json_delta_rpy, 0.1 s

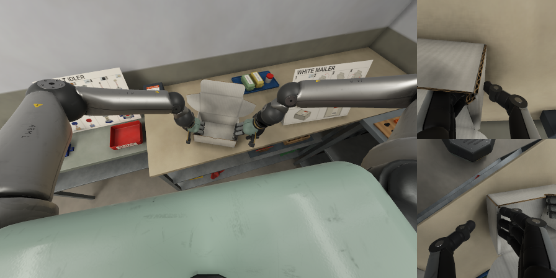R 419 -245 87, 19 19 -96, 35 91 25, 42, tips 0 -30 145, 23 32 147, 0 29 146, -23 28 147. L 539 -15 38, 34 -16 -93, 36 93 -2, 11, tips 0 2 141, 23 -28 146, 0 -27 147, -23 -25 147. Base. Head -11 62. Camera 114 -13 696, 46 -9 -88, -18 -98 0

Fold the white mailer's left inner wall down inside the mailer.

{"right": {"grip": 0.39}, "left": {"grip": 0.00, "ring": {"ring_x": 0.0, "ring_y": 1.1, "ring_z": -0.9}}}
